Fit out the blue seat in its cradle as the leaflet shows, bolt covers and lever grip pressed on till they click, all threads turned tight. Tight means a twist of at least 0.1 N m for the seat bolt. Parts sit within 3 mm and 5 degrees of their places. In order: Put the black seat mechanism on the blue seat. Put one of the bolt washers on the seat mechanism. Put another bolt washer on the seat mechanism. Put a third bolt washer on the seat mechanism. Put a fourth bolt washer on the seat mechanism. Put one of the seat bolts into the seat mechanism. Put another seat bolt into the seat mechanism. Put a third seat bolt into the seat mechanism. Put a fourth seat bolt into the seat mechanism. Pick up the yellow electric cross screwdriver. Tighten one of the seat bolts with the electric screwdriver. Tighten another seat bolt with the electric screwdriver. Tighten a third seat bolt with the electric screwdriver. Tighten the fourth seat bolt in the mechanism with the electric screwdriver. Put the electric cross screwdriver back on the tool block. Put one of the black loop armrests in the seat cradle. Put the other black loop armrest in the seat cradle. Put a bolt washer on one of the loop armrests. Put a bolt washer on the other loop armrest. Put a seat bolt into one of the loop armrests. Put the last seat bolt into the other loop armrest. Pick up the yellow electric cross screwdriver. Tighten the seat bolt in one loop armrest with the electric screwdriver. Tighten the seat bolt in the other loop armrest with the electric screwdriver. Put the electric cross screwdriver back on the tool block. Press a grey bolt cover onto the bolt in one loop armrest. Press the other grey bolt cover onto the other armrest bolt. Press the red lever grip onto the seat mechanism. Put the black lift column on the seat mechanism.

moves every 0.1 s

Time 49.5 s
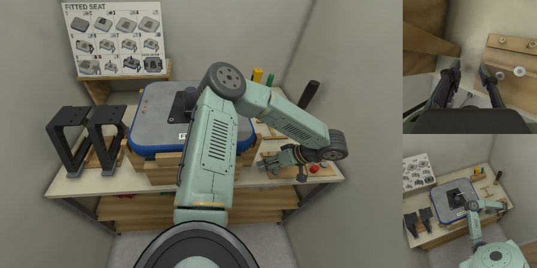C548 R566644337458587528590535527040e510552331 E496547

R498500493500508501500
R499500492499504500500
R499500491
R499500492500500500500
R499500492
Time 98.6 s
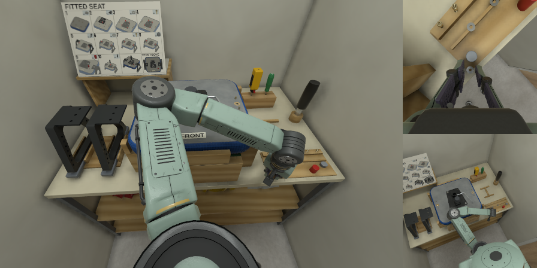C548 R570642328521595523574500433024e471560330 E496547

R501508501499500500500
R501510501
R500509500
R500506500
hold
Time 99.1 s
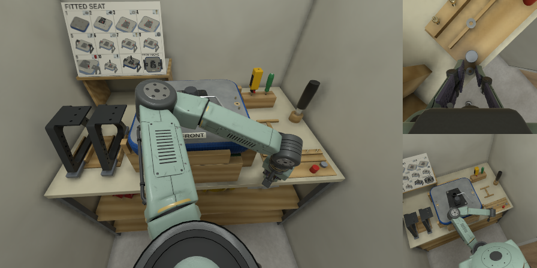C548 R570646328520595522574500433024e472562330 E496547

hold
R500501500500500500491
hold
hold
hold
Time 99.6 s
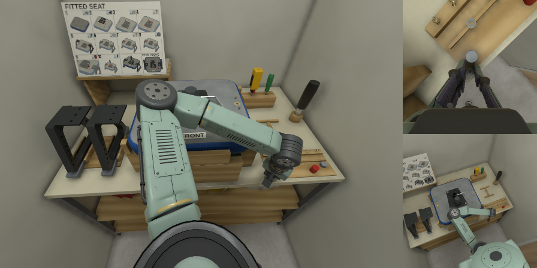C548 R570646328520595523574500433017e472562330 E496547

hold
hold
R500500500500500499497
hold
R500500500500500500500
hold
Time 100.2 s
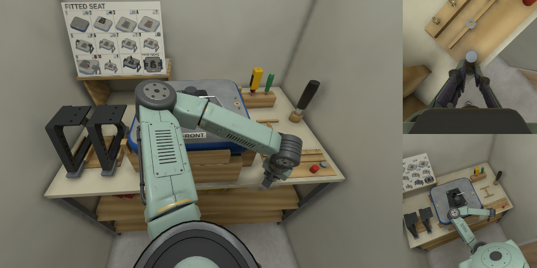C548 R570646328521595523574499433017e472563330 E496547

hold
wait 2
R500494501
R501486501500499500500
R503474506499495499500
R506466511496490499500
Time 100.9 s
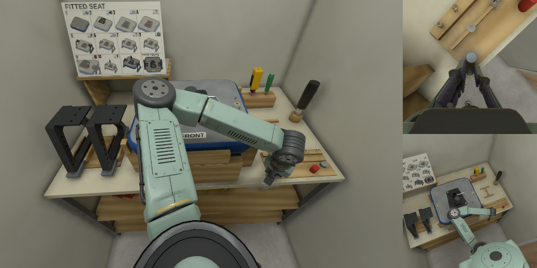C548 R570643328521595523575500434017e472560330 E496547

R507457519494486499500
R505453525494484499500
R501451530494482499500
R497452533494482499500
R492456535494482499500
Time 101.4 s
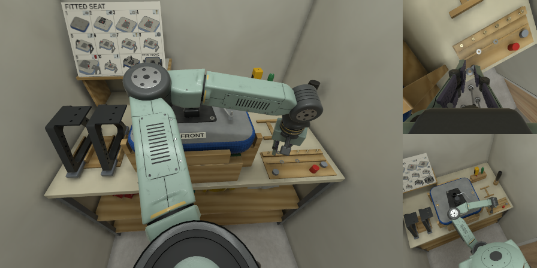C548 R572620340517597518590492457017e472551327 E496547

R487457538495481499500
R483460539495481500500e496492496
R479462540495482500500e497505501
R475467541495482500500e496506501
R471472540495482500500
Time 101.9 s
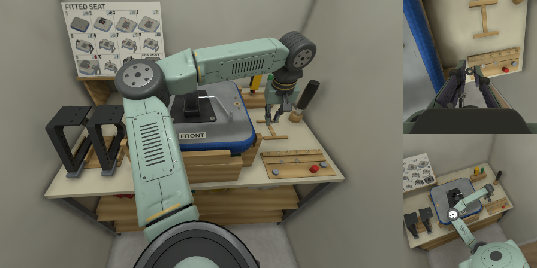C548 R563597361513598513599488492017e470549326 E496547

R467474540496481501500
R464477540496481501500
R461483538496482501500
R458487537496482501500
R455490536497482501500
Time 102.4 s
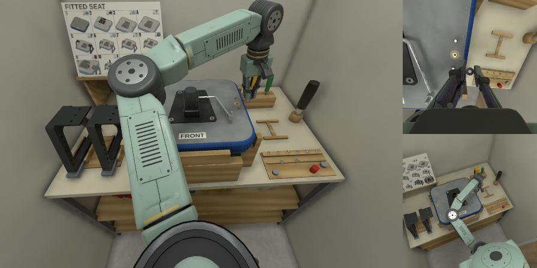C548 R546587379509599508597490522017e468546324 E496547

R454494534497481502500
R451498533497481502500
R451501530497482502500
R449505529497481502500
R448508527497481503500
